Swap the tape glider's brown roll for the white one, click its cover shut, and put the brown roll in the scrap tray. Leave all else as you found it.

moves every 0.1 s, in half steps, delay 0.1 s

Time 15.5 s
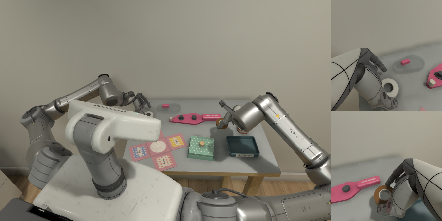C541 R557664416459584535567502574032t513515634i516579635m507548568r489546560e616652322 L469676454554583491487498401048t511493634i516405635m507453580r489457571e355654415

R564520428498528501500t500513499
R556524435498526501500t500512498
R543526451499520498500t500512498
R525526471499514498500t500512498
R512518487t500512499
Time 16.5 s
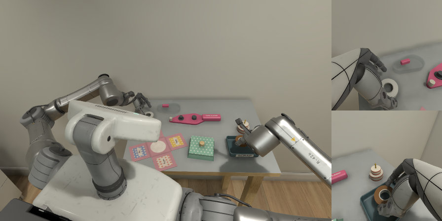C541 R573672399469585543583502556032t513515634i516579635m507548568r489546560e619644294 L469676454554584491487498401048t511493634i516405635m507453580r489457571e355654415

R499498498500500500500t500513499
R499498498t500512498 L499504498t500498500i500504500
Rt500512498 L499512496t500497500i500505500
Rt500512498 L499516496i500505500
Rt500512499 L497516499t500497500i500505500
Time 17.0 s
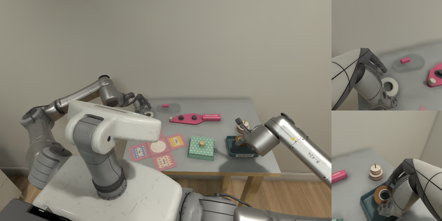C541 R573673399469585543583502555032t513515634i516579635m507548568r489546560e619644294 L469678453554584491487498401044t512491634i516409635m507453580r489457571e355654415

Rt500512499 L497514499t500497500i500505500
Rt500512499 L499510498i500505500
Rt500513499 L499506498t500498500i500505500
Rt500513499 Lt500498500i500505500
Rt500512499 Li500505500
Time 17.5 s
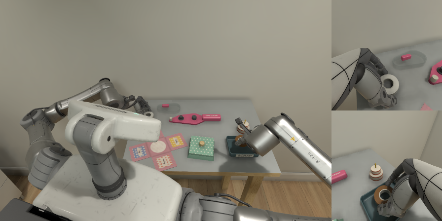C541 R573673399469585543583502555032t513515634i516579635m507548568r489546560e619644294 L469681453554584491487498401037t512488634i516416635m507453580r489457571e354656414

Rt500512498 Lt500498500i500505500
Rt500512498 Lt500497500i500505500
Rt500512498 Li500502500
Rt500512499 Li500503500
Rt500512499 Lt500493499i501508498m500500498r500500497
Rt500512499 Lt500489499i501512498m500500496
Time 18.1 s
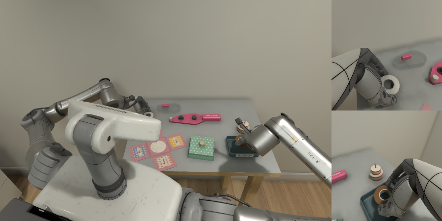C541 R573673399469585543583502555032t513515634i516579635m507548568r489546560e619644294 L469681453554584491487498401034t512487634i516421636m507453580r489457571e354656414

Rt500513499 Lt500490499r500500497
Rt500513499 L499492498t501487499i501512498m500500497r500500497
Rt500512499 L499482498t500487499m500500497r500500497
Rt500512498 L508470499502502499500t501487499m500500497r500500497
Rt500512498 L524458495500504500500t500487499m500500497r500499497
